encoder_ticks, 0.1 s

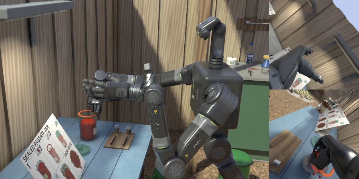R joints 62 35 -44 57 91 -88 -70, 559 -258 990, -1 1 -100, 13 99 1, 2, tips 17 33 107, 18 58 108, 6 43 70, -10 41 62, -21 40 56. L joints 37 17 12 131 30 -75 94, 500 251 1349, 69 -72 10, -73 -69 2, 96, tips 15 12 123, 21 -106 124, 4 -106 125, -13 -107 122, -28 -104 102. Torso joints 380. Base. Camera 368 1409 1692, 0 -95 -31, -100 0 2
2759,2446,1545,2697,3081,1044,1251,2,17,33,107,18,58,108,6,43,70,-10,41,62,-21,40,56,2472,2237,2189,3538,2385,1192,3122,96,15,12,123,21,-106,124,4,-106,125,-13,-107,122,-28,-104,102,380,0,0,2048

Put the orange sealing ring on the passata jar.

2765,2439,1543,2676,3074,1047,1237,0,17,35,105,18,55,107,6,43,69,-10,40,63,-21,40,57,2471,2237,2189,3538,2385,1193,3122,96,15,12,123,21,-106,124,4,-106,125,-13,-107,122,-28,-104,102,380,0,0,2048
